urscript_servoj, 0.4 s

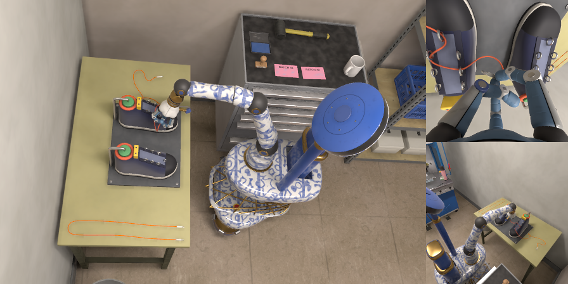R joints 21 18 15 78 10 69 -78, 591 -21 185, 29 22 -93, 31 90 31, 13, tips 0 28 101, 8 1 135, -8 1 135. Torso joints 346. Base. Camera 627 930 1962, -14 -44 -89, -99 -2 17
servoj([0.3603, 0.3208, 0.2670, 1.3613, 0.1809, 1.1994, -1.3644])
rq_move(231)
set_thumb([0.000, 0.028, 0.101])
set_index([0.008, 0.001, 0.135])
set_middle([-0.008, 0.001, 0.135])
set_torso([0.346])
set_base([0.000, 0.000, 0.0000])

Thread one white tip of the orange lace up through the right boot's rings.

servoj([0.5357, 0.4649, 0.3446, 1.1680, 0.2536, 1.2391, -2.0042])
rq_move(254)
set_index([-0.002, -0.001, 0.129])
set_middle([0.003, 0.000, 0.128])
set_base([0.000, 0.000, -0.0005])
